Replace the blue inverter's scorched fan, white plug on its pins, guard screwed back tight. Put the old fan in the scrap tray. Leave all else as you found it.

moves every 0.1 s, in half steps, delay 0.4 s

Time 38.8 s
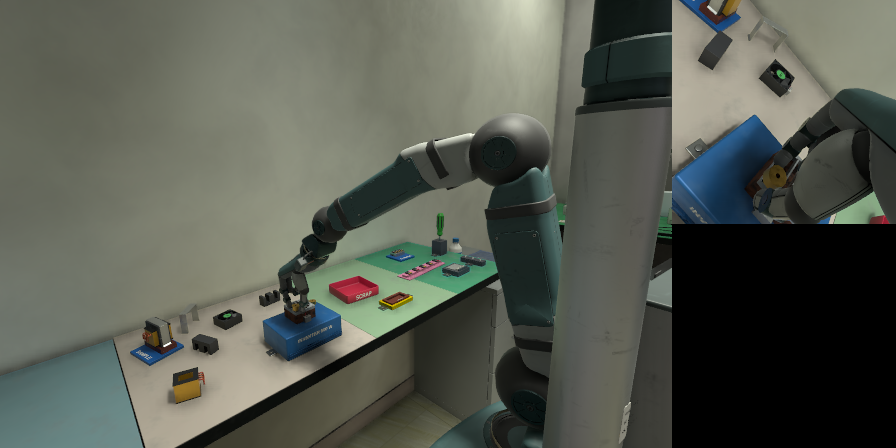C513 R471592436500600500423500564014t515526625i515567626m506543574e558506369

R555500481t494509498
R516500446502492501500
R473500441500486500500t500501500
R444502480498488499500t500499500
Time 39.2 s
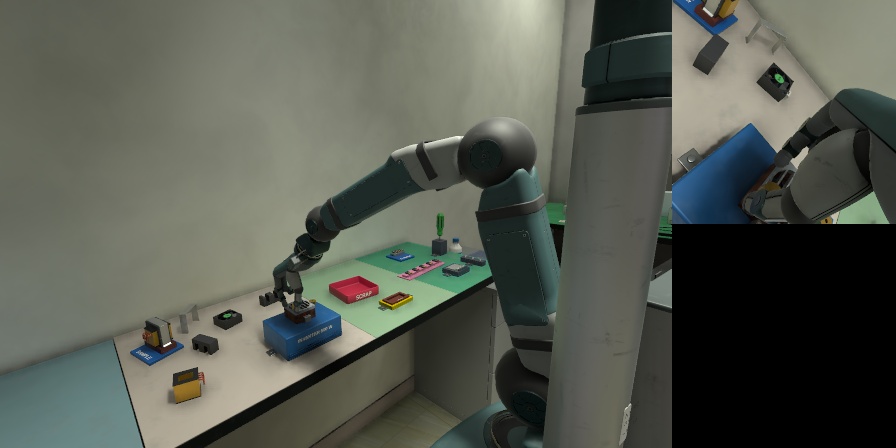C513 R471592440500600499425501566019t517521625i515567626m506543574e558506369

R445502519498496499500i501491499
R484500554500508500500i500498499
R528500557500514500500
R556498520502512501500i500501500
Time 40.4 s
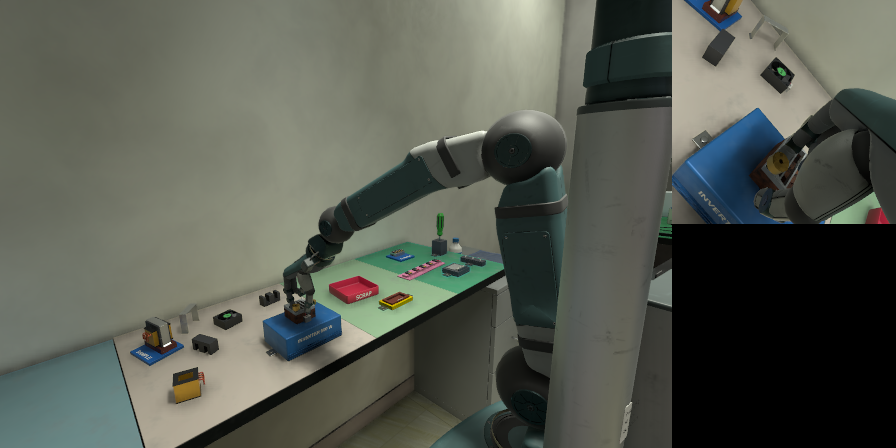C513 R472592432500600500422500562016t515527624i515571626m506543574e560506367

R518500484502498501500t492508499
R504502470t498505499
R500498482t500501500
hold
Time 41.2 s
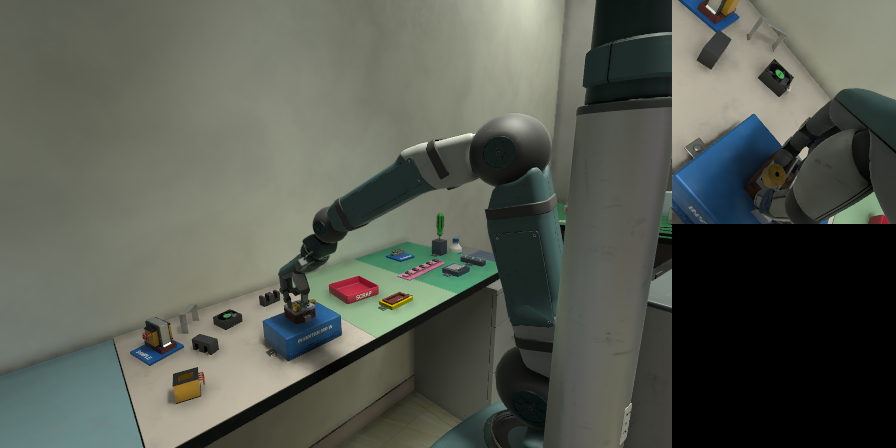C513 R471592436500600500423500564014t514527624i515567625m506543574e559506368

R500498500
R500496500t500505500i500495500
Rt500504500i500495500
Rt500504500i500495500
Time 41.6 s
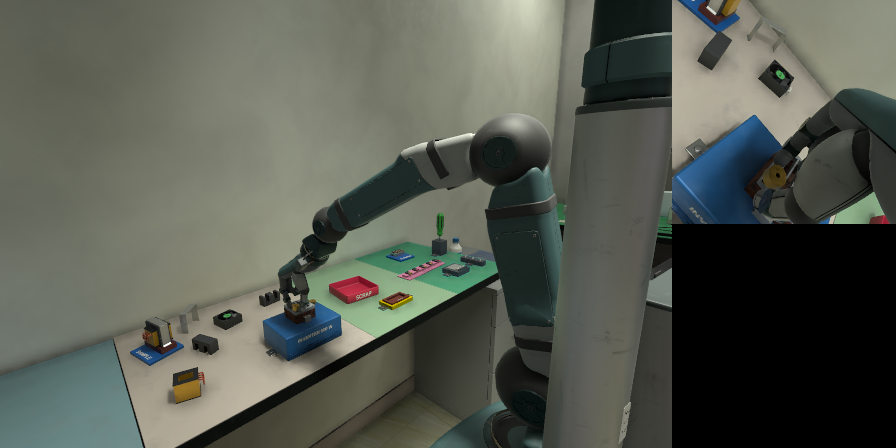C513 R471592436500600500423500564014t515526624i515567625m506543574e559506368

Rt500501500i500498500
Rt501505498i501495498m500500499
Rt501509497i501492497m500500497
Rt501511496i501490496
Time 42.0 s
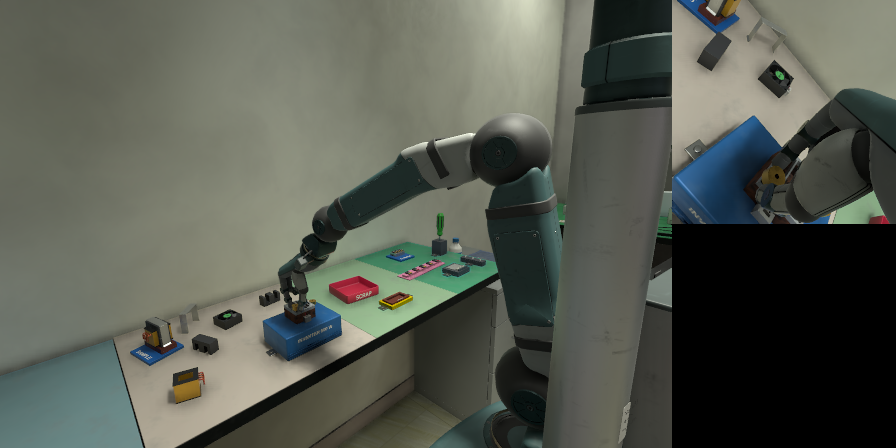C513 R471592436500600500423500564007t515531625i516562626m506543574e559506368

Rt501510497m500500497
R500500500501498498500t501510497i502490497m500500497
R500500500504490495500m500500497
R498500499509482492500m500500497
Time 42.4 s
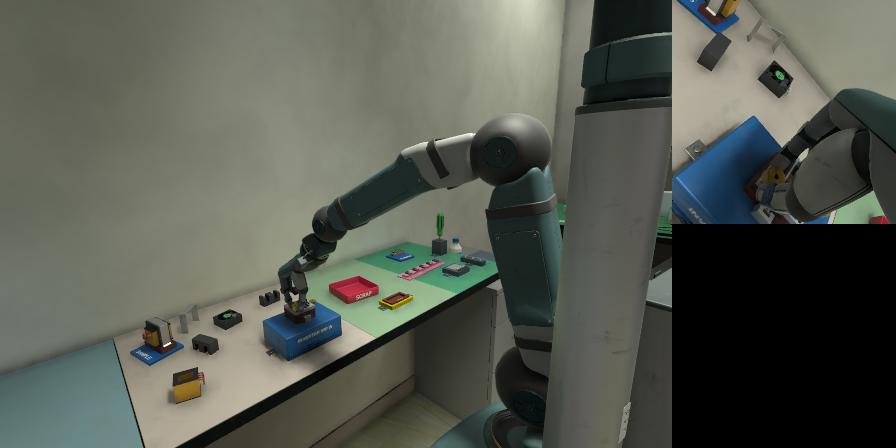C513 R471592436500600500423500564005t515532624i516561625m506544573e559506368

R497498497512478492500
R500496497511480493500m500500497
R501490498505492497500
R500486500499504502500
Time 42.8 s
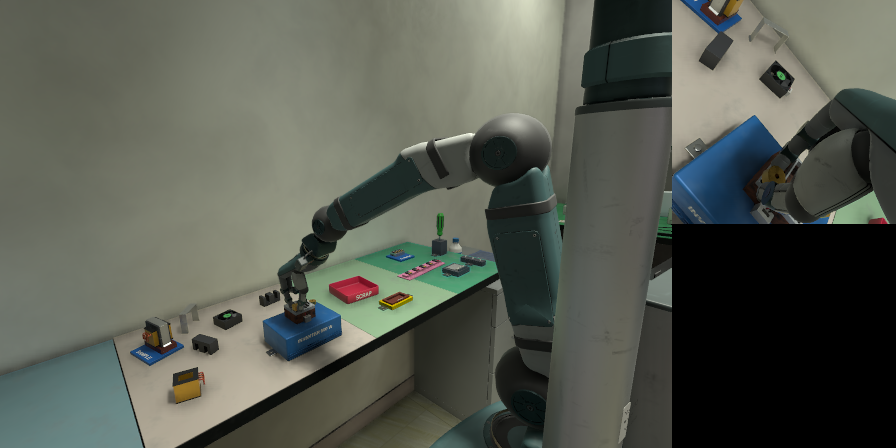C513 R471592436502600502421500561005t515532624i516561625m506544569e559506368

R500484503492516506500m500500497
R500484503488522508500
R502488501491516505500
Rm500501498
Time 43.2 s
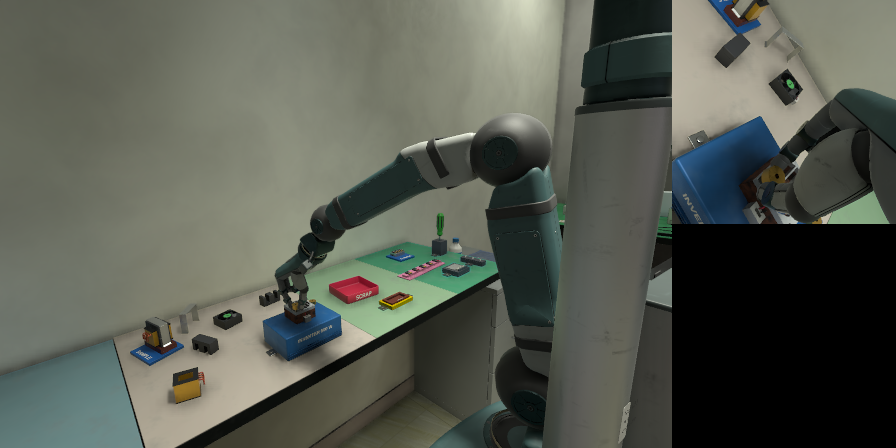C513 R471590436505600508415500553005t515532624i516561625m506544566e559506367

hold
hold
R485500490499498502500
R471504481497496503500
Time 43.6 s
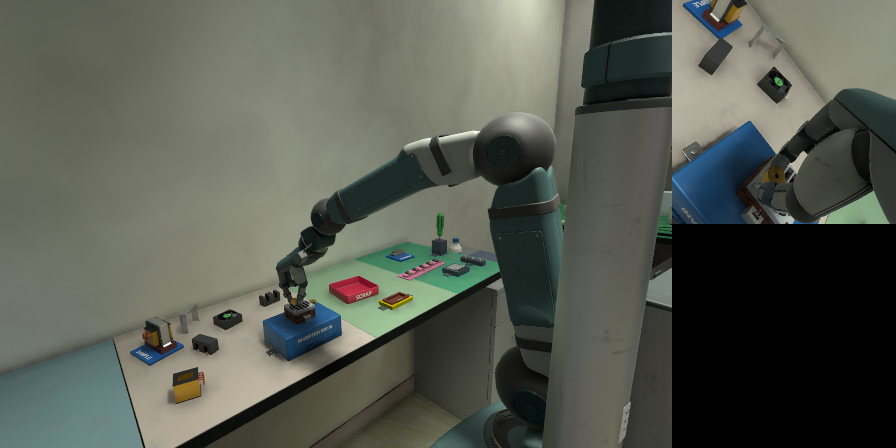C513 R471588436502600501421500562005t515532624i516561625m506544564e560506367

R465516476
R468528476497496503500
R480536483
R491536492
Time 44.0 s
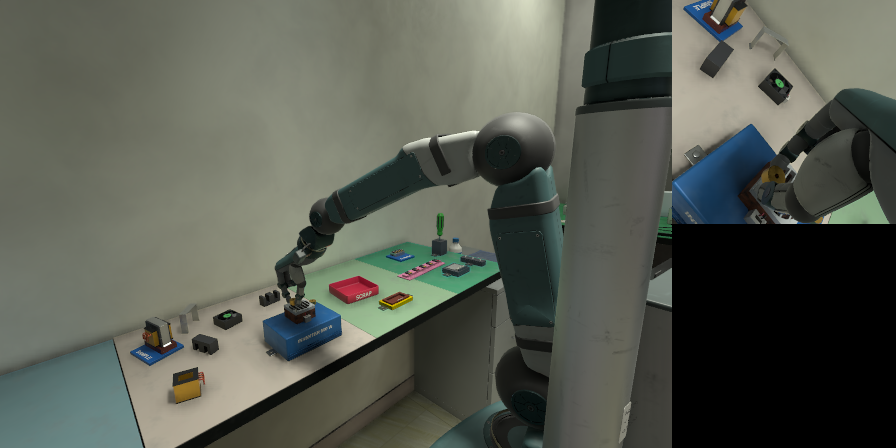C513 R468588434501600501421500561005t515532624i516561625m506545562e559506367

R498532499
R500528500
R500522500
R500516500
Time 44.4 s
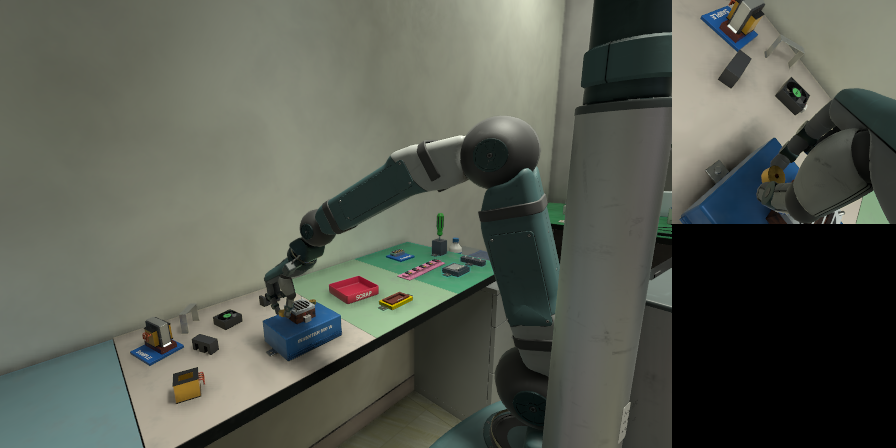C513 R464594431500600500420500560005t515532624i516561625m506545562e555507369

R500510500
R500506500
hold
hold
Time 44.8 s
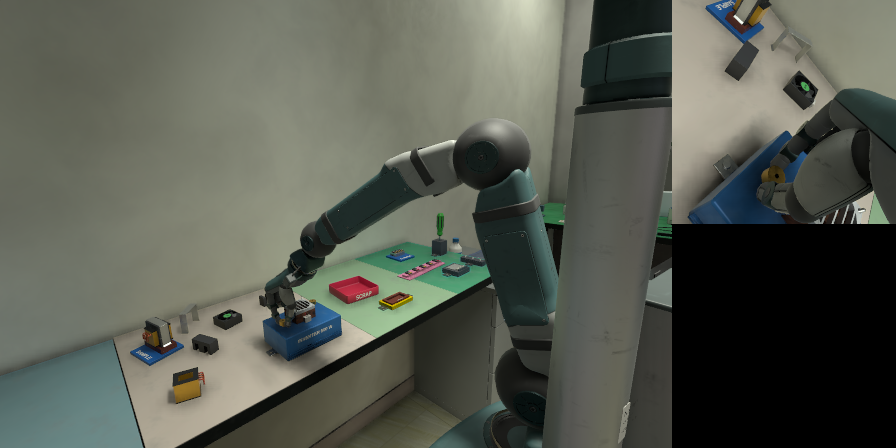C513 R464599431499600500420500560005t515532624i516561625m506545562e553507370

hold
Rt500505499i500495499
Rt500499500i500499500
Rt500498500i500502500
Rt500496500i500504500
Rt500490500i500512500m500500502
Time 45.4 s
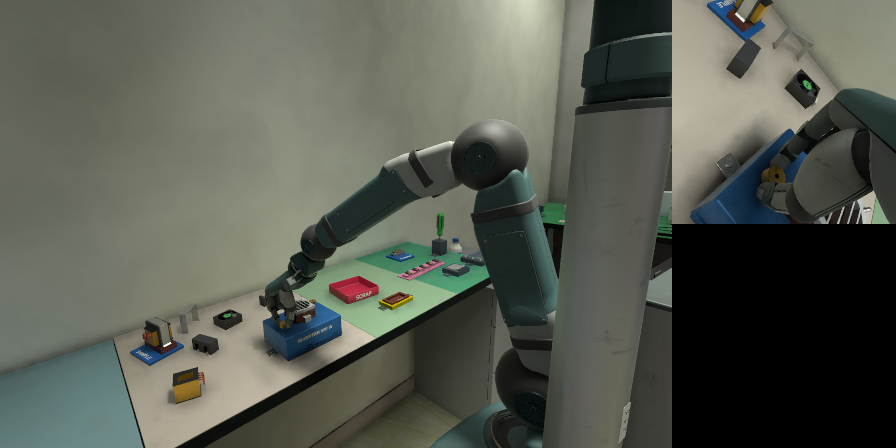C513 R464600431499600500420500560005t515532624i516561625m506545562e553507371

Rt500477500i500523500m500497504
Rt500476500i499524500m500500507
Rm500500506
Rt500492500m500500506
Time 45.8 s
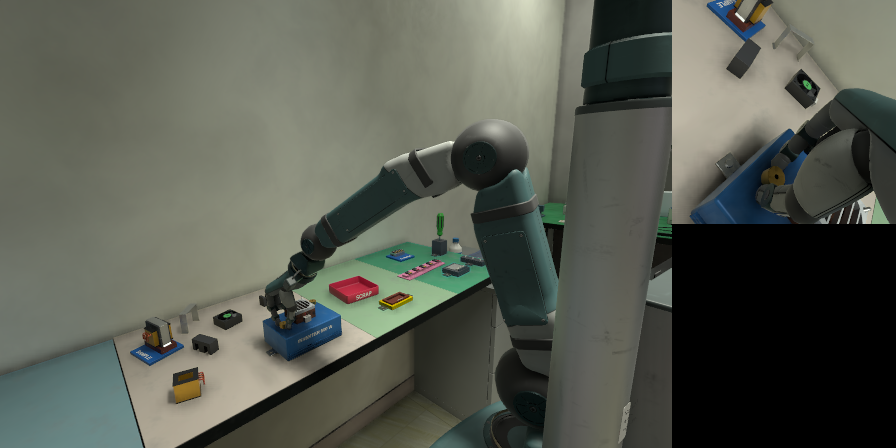C513 R464600431499600500420500560010t515529624i516564626m506545562e553507371

Rm500500505
hold
Rm500500502
Rm500500501
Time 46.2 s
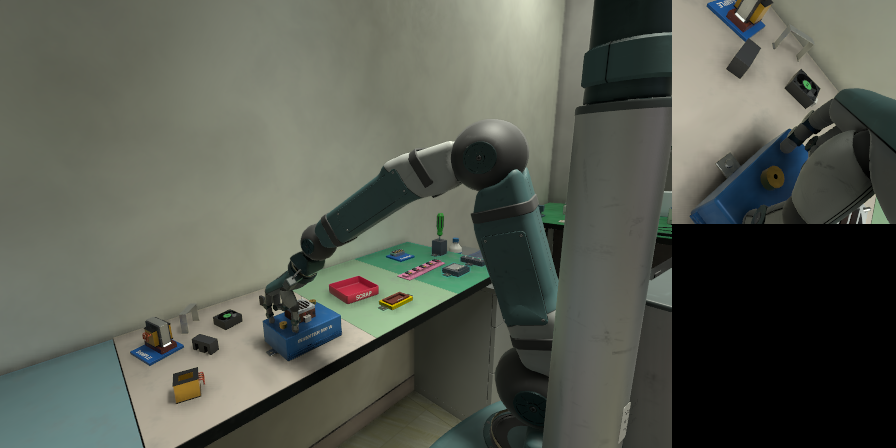C513 R464600431499600500420500560046t515506624i515588626m506544569e553507371

R500496500
R500490500
R500484500
R500480500
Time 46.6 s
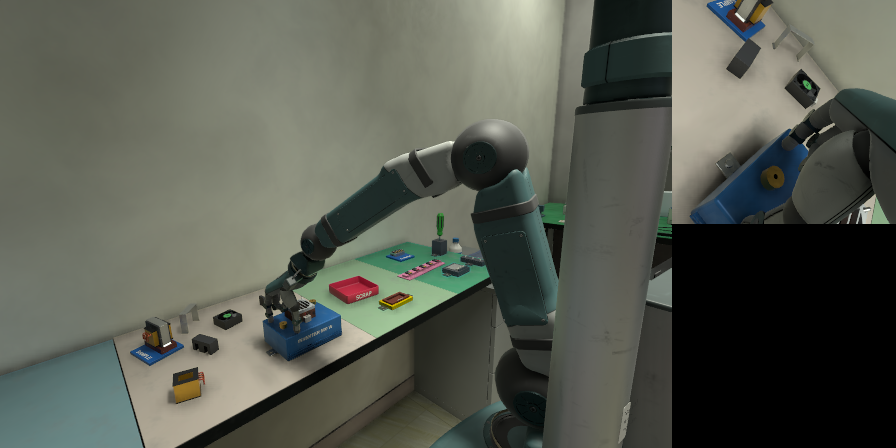C513 R464600431499600500420500560047t515504624i515589626m506544574e553507371

R500476500
R502472501
R502468501
R503466505500502500500
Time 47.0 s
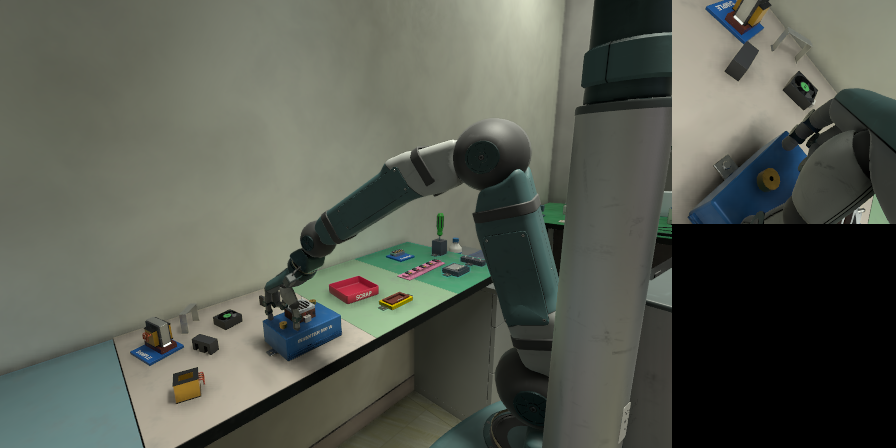C513 R464597431499600500420500560047t515504624i515589626m506544574e554507370

R510460513499506502500
R517464527496514505500
R526474540495522509500
R530488548495526509500
